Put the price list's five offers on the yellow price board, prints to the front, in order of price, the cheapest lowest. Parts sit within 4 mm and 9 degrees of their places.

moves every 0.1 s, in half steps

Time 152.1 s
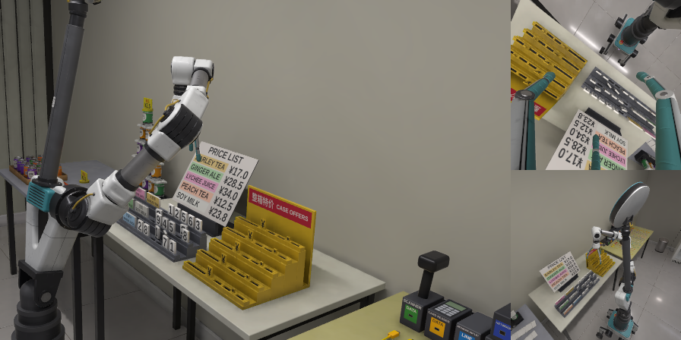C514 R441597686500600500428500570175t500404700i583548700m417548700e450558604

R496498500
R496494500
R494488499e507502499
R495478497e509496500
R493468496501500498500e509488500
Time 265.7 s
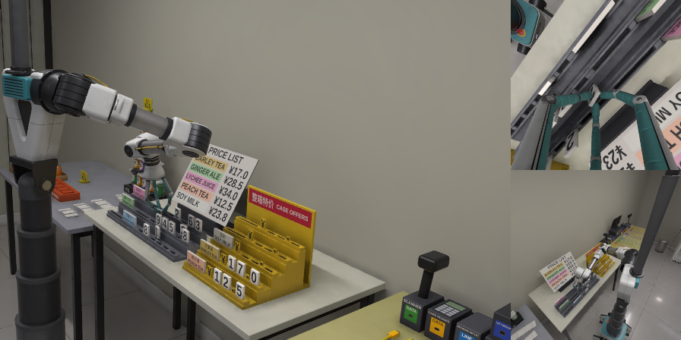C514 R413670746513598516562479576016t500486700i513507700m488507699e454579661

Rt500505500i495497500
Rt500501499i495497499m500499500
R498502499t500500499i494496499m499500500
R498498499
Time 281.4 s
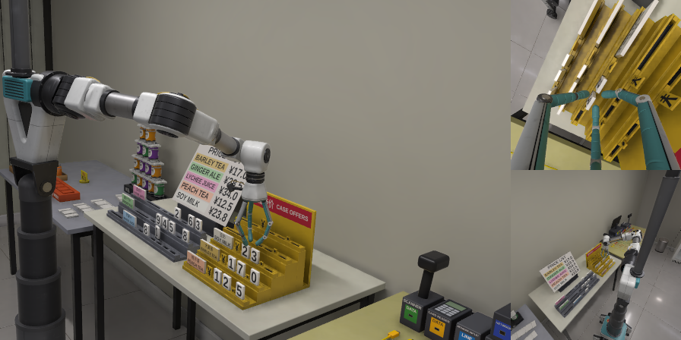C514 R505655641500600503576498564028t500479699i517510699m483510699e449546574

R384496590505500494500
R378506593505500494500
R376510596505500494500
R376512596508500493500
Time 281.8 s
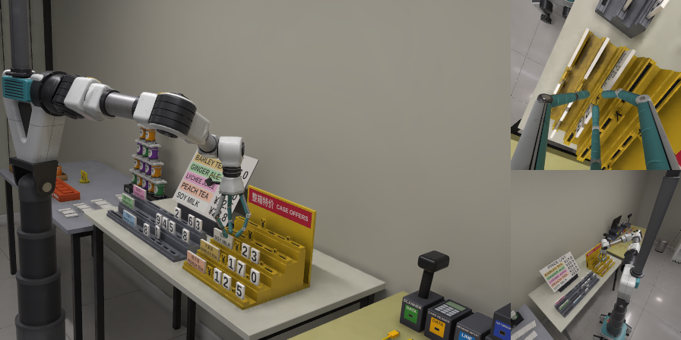C514 R487656656504600505576494564027t500479699i517510699m483510699e450547575

R374512595508500493500
R374514595508500493500
R376514594506502492500
R376514594506502492500
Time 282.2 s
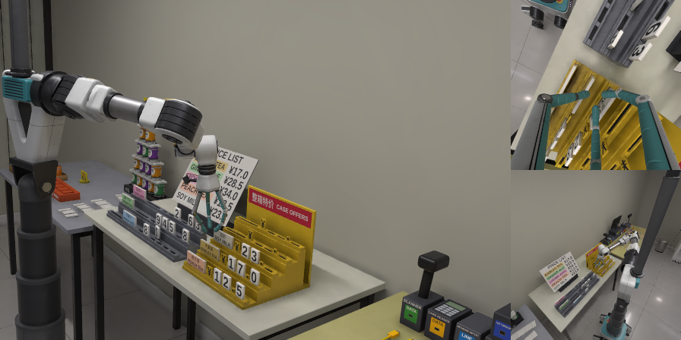C514 R468658671508599508576488564027t500479699i517510699m483510699e454552581

R374512595508502493500e528554569
R374512595508500493500e528558579
R377512595508500493500e525566589
R377514595506500492500e522574600
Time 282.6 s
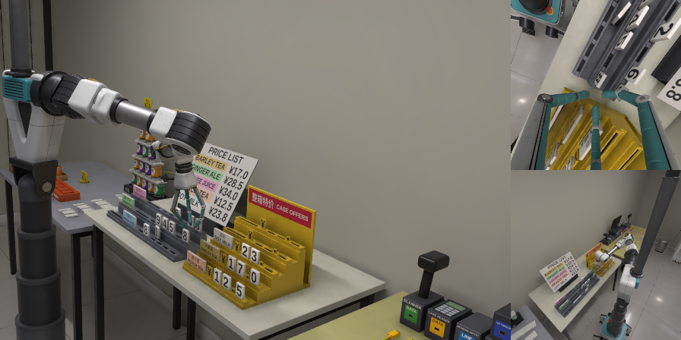C514 R449661687512599511576483563027t500479699i517510699m483510699e458562593

R377514595506500492500e516578611
R376512594506500492500e507582619
R374512595506500492500e500584626
R376512594506500492500e488586631
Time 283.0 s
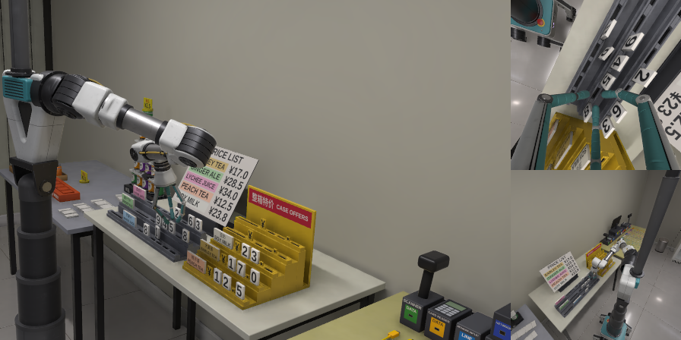C514 R431663702517598514575478562027t500479699i517510699m483510699e460576613

R377516595508502493500e477584636
R382518591506502495500e466580630
R395526581504500495500e461570616
R412532566502500497500e462556592
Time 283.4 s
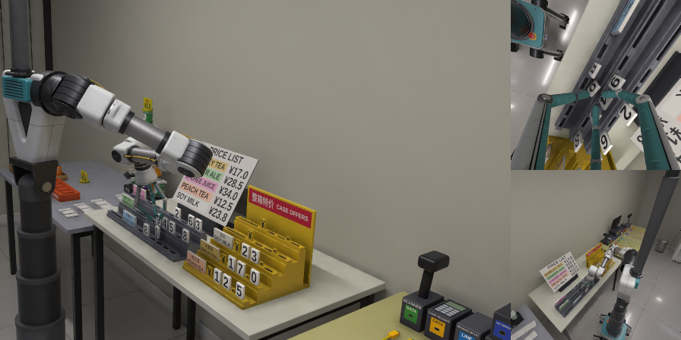C514 R412666717520597517575474561027t500479699i517510699m483510699e456589635

R440534542
R467534520
R487524507
hold
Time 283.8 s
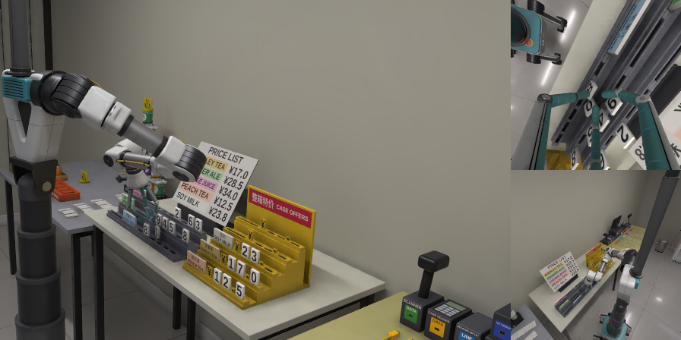C514 R405672722521596517575473561027t500479699i517510699m483510699e451595643

R497504500
hold
hold
hold
hold
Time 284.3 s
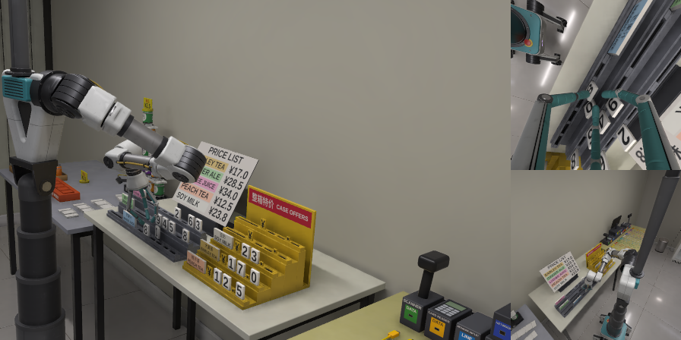C514 R405673722521596517574473561027t500479699i517510699m483510699e451595643

R497508500
R497518500501500498500
R497534500
R497542500t500503500i499499500m502499500
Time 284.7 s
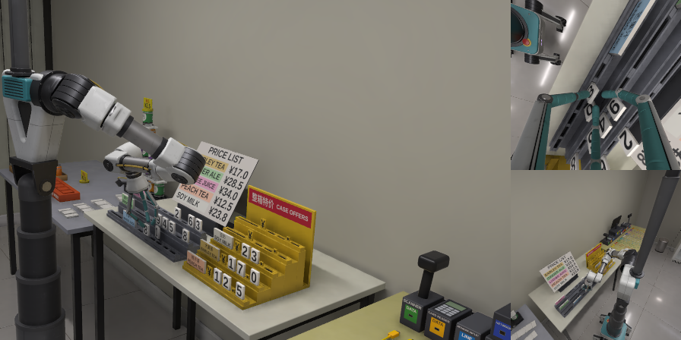C514 R405676722521596518574472561027t500479699i517510699m483510699e451596643

R497540500t500505500i497498500m504498500
R497530500t500505500
Rt500505500i497498500m504498500
Rt500505500i497498500m503498500
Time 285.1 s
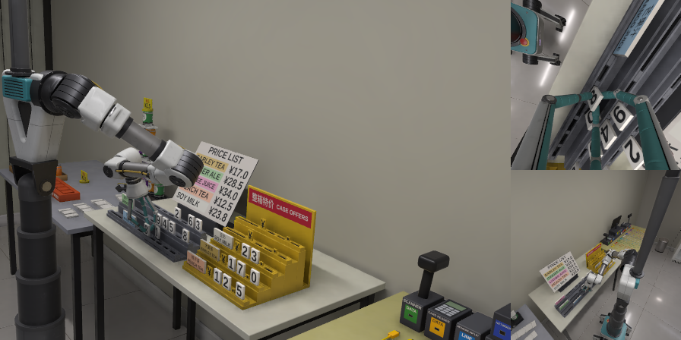C514 R405681722521596518574472561018t500485699i514508699m487507699e449599642

Rt500505500i497498500m503498500
R498500499500502500500t500499500i497498500m504498500
R498498499i496498500
R498494499t500499500i496498500m504497500
